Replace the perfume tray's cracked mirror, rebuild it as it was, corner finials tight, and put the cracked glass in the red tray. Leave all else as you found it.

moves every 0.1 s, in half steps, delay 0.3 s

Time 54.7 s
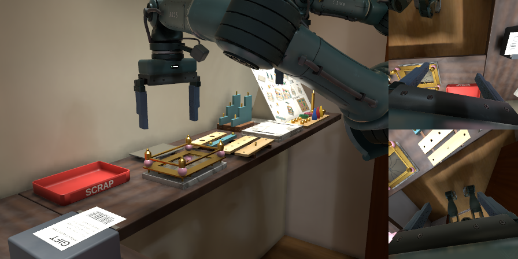C513 R572529498501600500581499558110e644486515 L491541432501600500418500442110e523497365

hold
B504501503
B513505511
B527510522
B540515532
B550519540
B556522546
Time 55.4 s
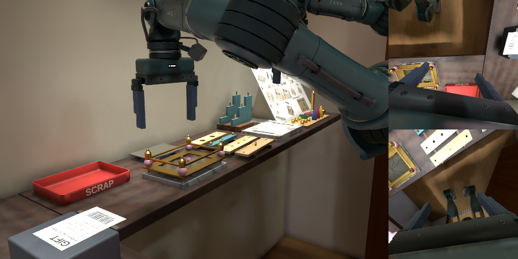C513 R565529499500600500579500561110e637486518 L487541431500600500420500440110e520497365

B559524549
B559524549
B554522545
B546518538
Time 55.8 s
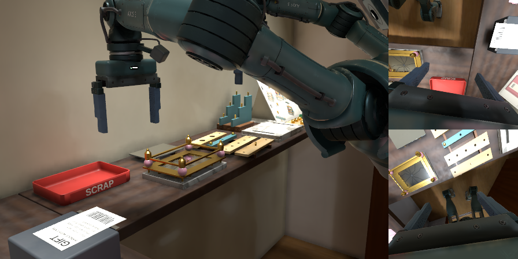C513 R535529501500600500571499570110e604486529 L466541424500600500428500430110e507497363

B536514529
B523508519
B510503508
hold
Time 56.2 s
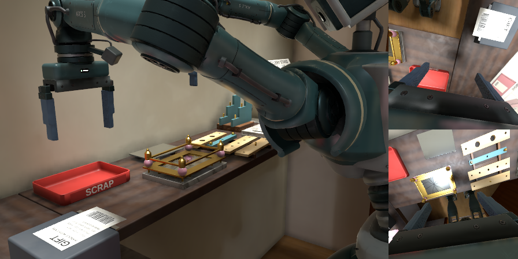C513 R508529500501600500563499578110e573486536 L447542416501600500437501423110e496497359

hold
hold
hold
hold
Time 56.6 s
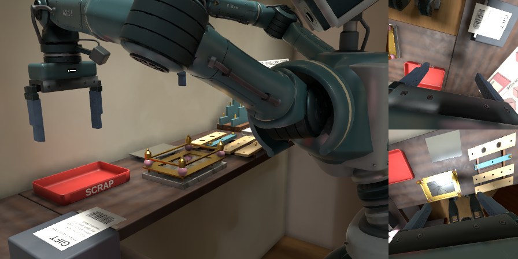C513 R505529500500600500561499579110e570486537 L446541414501600500438500422110e495497359

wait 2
L500500498
L502502496
L503502492502498500500
L503504488504498500500e507508487
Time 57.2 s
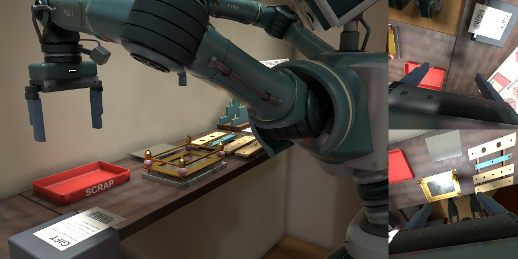C513 R505529500500600500561499579110e570486537 L446541414501600500438500422110e495497359

L502504486506498497500e510506485
L504506483506498497500e510508485
L506508481506498497500e510514481
L508512481506500497500e510520479
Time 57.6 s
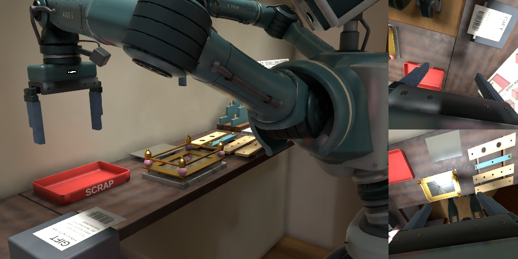C513 R505529500500600500561499579110e570486537 L446542412501600502439503421110e496499357

L510512483508500497500e512522477
L512516485510500497500e512526477
L513518487511500495500e512528477
L513522491511502495500e510530479
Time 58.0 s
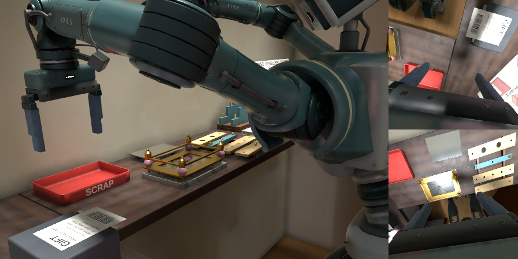C513 R505529500500600500561499579110e570486537 L448544408503600507439508421110e499503352

L516522496511504495500e508536479
L518524502513506494500e504542481
L517526510515508492500
L520528518515510492500e497544490
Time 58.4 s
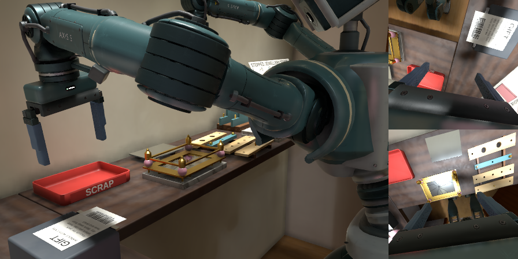C513 R505529500500600500561499579110e570486537 L451548406506599516439516423110e501510347

L521528526515512494500e495546492
L524524534515516494500e492546497
L525522542515518494500e484546504
L525520548515520494500e481544508
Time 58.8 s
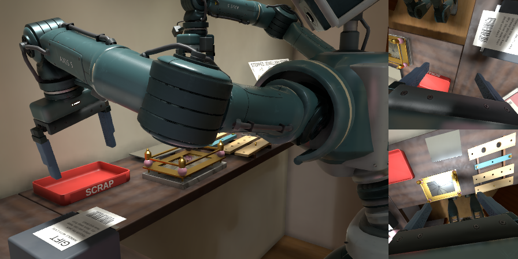C513 R505529500500600500561499579110e570486537 L455554410512596526435528429110e501519345

L528514553514524496500e477542515
L531510559514526498500e474536519
L533506563512528501500e470534523
Re500496500 L533502565510528501500e469524530
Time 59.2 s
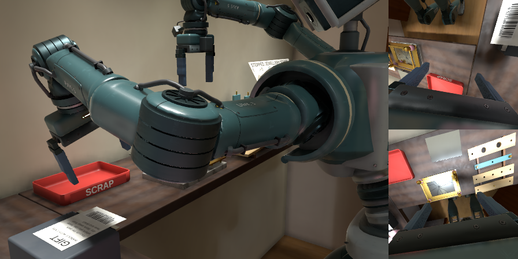C513 R505529500500600500561499579110e570486537 L460558419520592534426537443110e497528347

Re500498498 L535496565508530503500e467514532
L540490568509534505500e464508536
Re500498498 L541488566507534507500e464500540
Re500500498 L538488556503532508500e468492538
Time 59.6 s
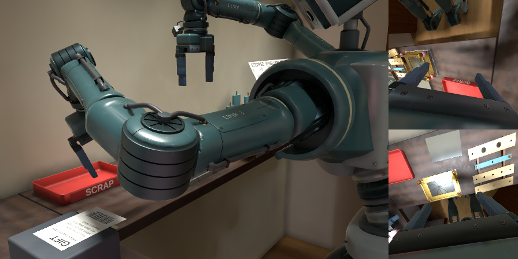C513 R505529500500600500561499579110e570485537 L467558432526589536417540462110e491533352

Re500502498 L540486552501532510500e468484540
Re500502500 L539484546499530512500e472478539
L539484540497530512500e476472539
L536484534496528515500e478468539
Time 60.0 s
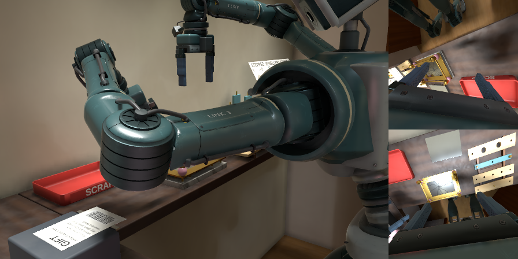C513 R505529500501600500561499579110e570485536 L475556444530590531408536484110e483532361

L533486529494526515500e482462536
L529488523494524515500e487458532
L524488517492522515500e491454529
L521488512492520517500e495454527
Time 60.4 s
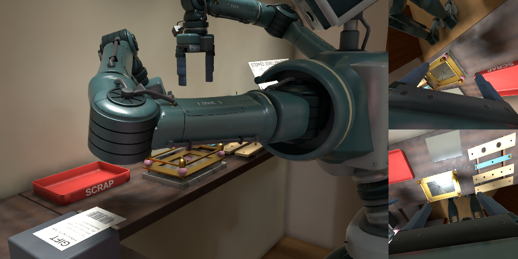C513 R505529500501600500562499579110e570485537 L483553451526594523403526503110e479525369

L519488508492518517500e498456522
L517490504492516515500e500458522
L512492501490514515500e504456516
L510492499489510513500e506458513
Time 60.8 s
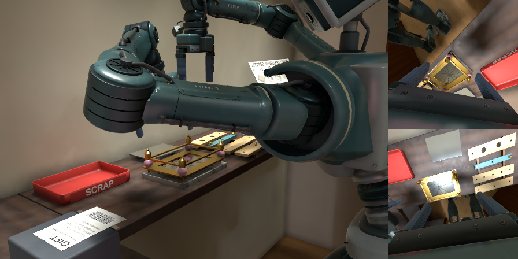C513 R505529500500600500561499579110e570485536 L487550454517598514402515516110e478516374

L508492497491508513500e507464511
L506494495493508511500e507470511
L502494496493506511500e507472507
L502496496493504509500
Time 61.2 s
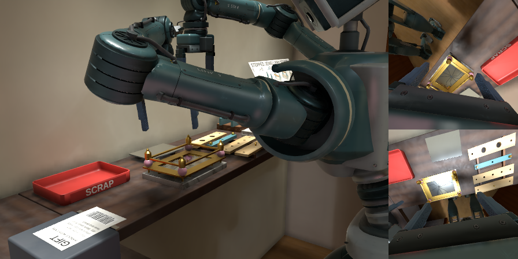C513 R505529500501600500561499579110e570486536 L490549454508599506403507523110e479508378

L502496496495504507500e507480505
L502496496496504504500
L500498498498502504500
L500500498e504492500
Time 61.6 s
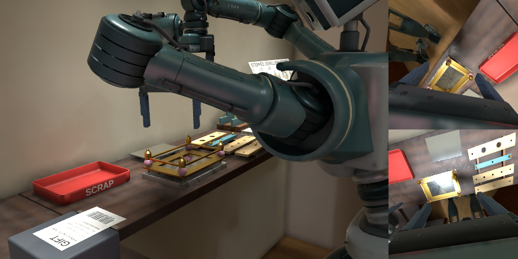C513 R505529500500600500561499579110e570485536 L490548453502600501404501527110e480503379

hold
hold
hold
R498506502500522500460 L502504502500522500460
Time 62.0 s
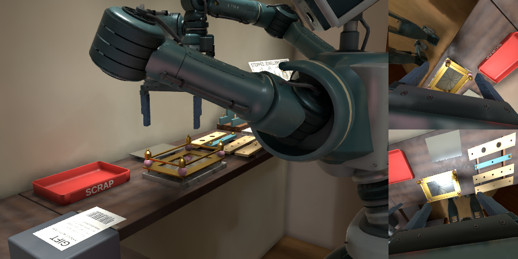C513 R505529500500600500561499579110e570485536 L490548453500600500404500528110e481501379

R498510504500546500460 L502508504498548500460
R497516506500572500460 L505512506498576500460
R495520507500592500460 L505516508500596500460e491514511
R493524507500606500460 L507520509500608500460e491512509
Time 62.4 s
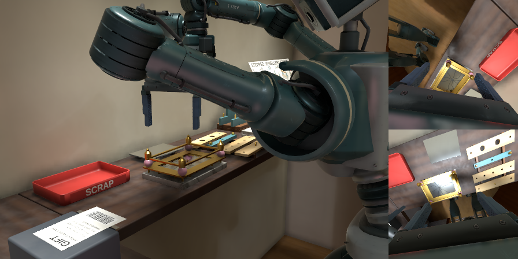C513 R505530500501600500573499569101e570485536 L490548453500600500409500542098e480502379

R493526507500610500460 L507520509500612500460e491512511
R495526509500610500460 L507520509500614500461e491514511
R495526509500612502467 L507520507500616500500
R495524509500614502500 L507518507500616502500
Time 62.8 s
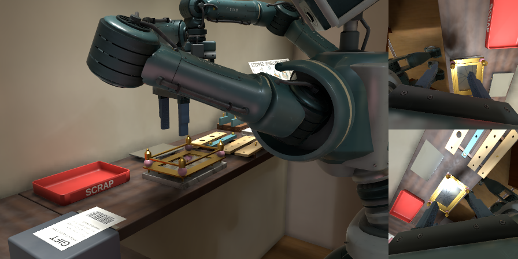C513 R503535502501600500600499504065e571483535 L492552455500600500461500592062e478505382

R493524509500612500500e506482481 L507518509500614502500
R493526509498612500500e503480475 L509520509498616500500
R493526509500612500500 L507520509498614500500
R495526509500614500500 L507520507500610500500e493514509
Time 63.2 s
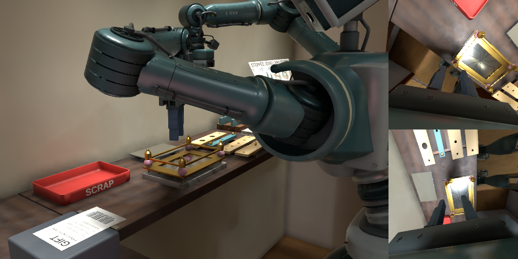C513 R502540504501600500572500431032e572480532 L493556457500600500542500591032e476509384

R493524509500612500500 L505518508500602500500e495510507
R495524509500612500500 L505520506500580500500
R495526509500612500500e496496486 L504520504500554500500
R493526509500612502500e494504499 L502512502500528500500
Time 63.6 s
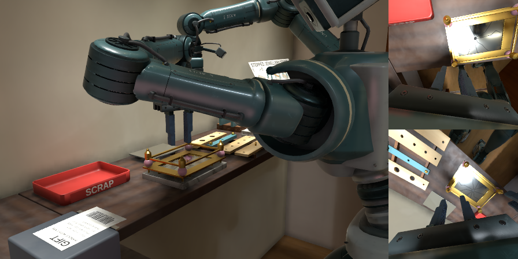C513 R501546506501600500499500400032e572476527 L494560458500600500594500535032e474511387

R493526509500612500500e491512509
R495526509498614500500e491512509
R495526509498612500500e493510507 L500500500
R495526509500612500500e491514507
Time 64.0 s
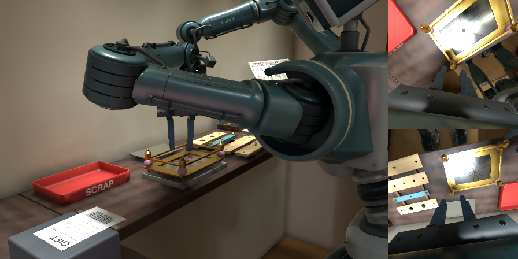C513 R500551508500600500428501431032e571477526 L495563459500600500599500510032e474513387

R493526509500610500500e489516511
R493526509500608500500e491516513
R495526509500600500500e491512507
R497526506500576500500
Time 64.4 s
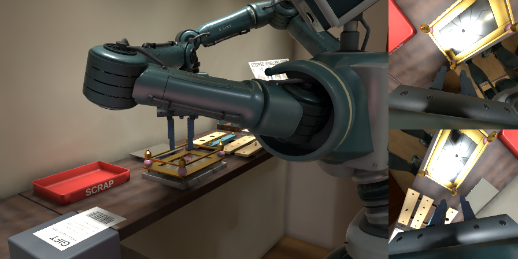C513 R499557509500600500400500504032e569480527 L495563459500600500599500510032e474513387

R498524504500550500500
R498516502500524500500
hold
hold
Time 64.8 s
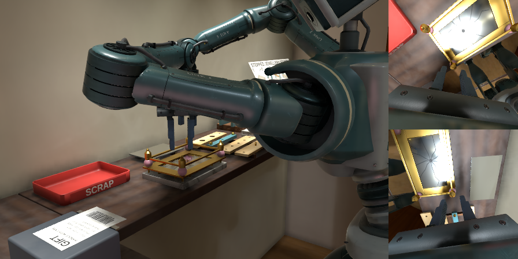C513 R498562511500600501418500557032e567481528 L495563459500600500599500510032e474513387

R500498500500500500500
hold
R500500500
hold
hold
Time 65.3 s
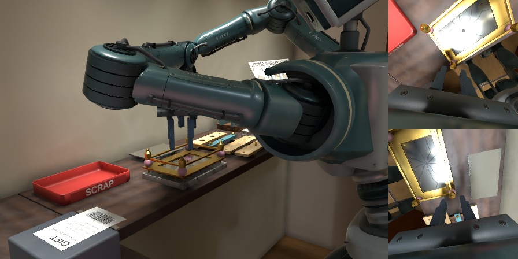C513 R498563511500600500420500560032e567481527 L495563459500600500599500511032e474513387

hold
R502514498 L502514498
R504530498 L504526496
R504538498 L502534496
R502534498 L500530498
R502532500 L500528500
R500528500 L502524500
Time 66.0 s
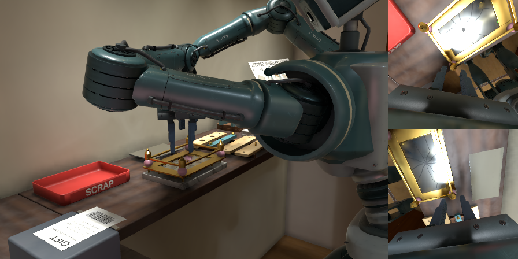C513 R498567511500600501420500560032e566483528 L495566458500600499599500510032e473515387

R500518500 L500516500
hold
hold
hold
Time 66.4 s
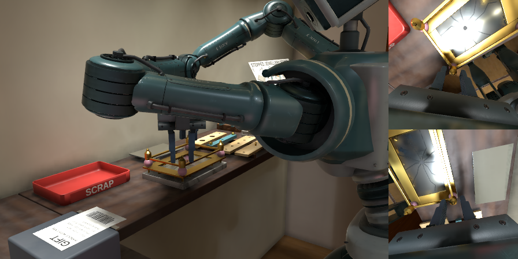C513 R498573510500600500420500560032e564485528 L496572458500600499599500511032e473517387

hold
R500500500500500500468 L500500500500500500468
hold
hold
hold
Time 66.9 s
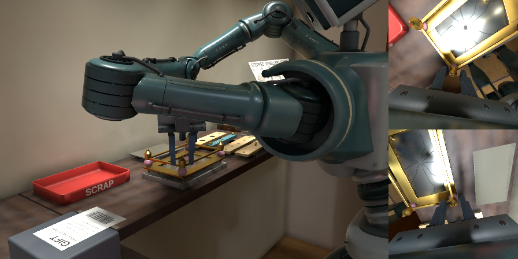C513 R498573510500600500420500560028e564485528 L495572458500600500599500511032e473517387

hold
hold
R500500500500494500500 L502500500500494500500
R500500500500462500500 L502500500500462500500
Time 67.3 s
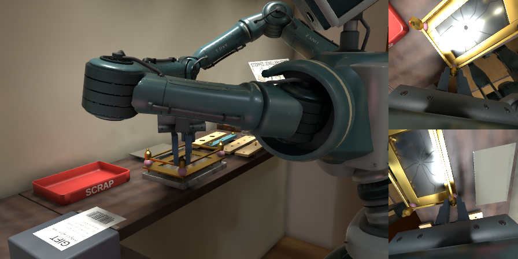C513 R499573510500600500420500560017e564485528 L495572458500600500599500511017e473517387

R500500502500426500500 L502500500502426500500
R500500502500406500500 L500500500502406500500
R500500502500404500500 L500500500502404500500
R500500502500404500500 L500500500500402498500
R500500502500404500500 L500500500500404498500
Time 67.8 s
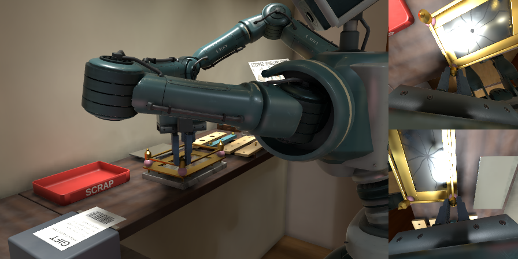C513 R499573510500600500404500528017e564488532 L495572458500600500590500543017e473517387

R498500502500404500500 L500500500500402498500
R498500502502404502500 L500500500502402500500
R498500502502404502500 L500500500502402500500
R498500502500402500500 L500500498502404500500
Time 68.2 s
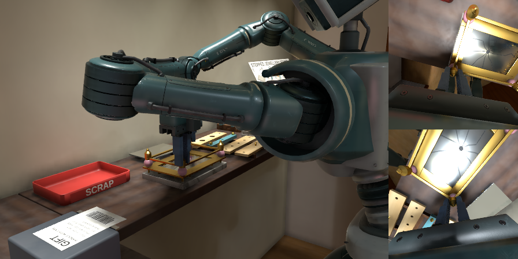C513 R499573510500600500408500461017e564493537 L495572458500600499542501591017e473517387

R498500502500402500500 L500500500500404500500
R500500502500404500500 L500500500500404500500
R500500502500404500500 L500500500500402500500
R500500502500404500500 L500500498500404498500
